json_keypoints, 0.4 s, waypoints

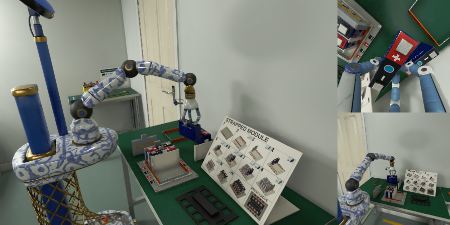R 620 -183 186, 0 -1 -100, 98 19 0, 33, tips 0 -36 147, 13 13 143, -13 13 143. Base. Camera 33 -1170 665, 39 86 -34, 90 -43 -6
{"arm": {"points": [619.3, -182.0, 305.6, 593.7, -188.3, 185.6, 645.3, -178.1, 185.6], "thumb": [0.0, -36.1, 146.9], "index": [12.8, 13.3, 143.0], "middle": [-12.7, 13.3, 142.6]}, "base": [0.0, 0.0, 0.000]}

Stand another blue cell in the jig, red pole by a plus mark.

{"arm": {"points": [549.1, -212.4, 384.8, 531.7, -223.9, 265.1, 564.2, -204.3, 264.5], "thumb": [0.0, -0.2, 130.0], "index": [7.9, -13.0, 132.1], "middle": [-9.0, -13.1, 132.8]}, "base": [0.0, 0.1, 0.000]}
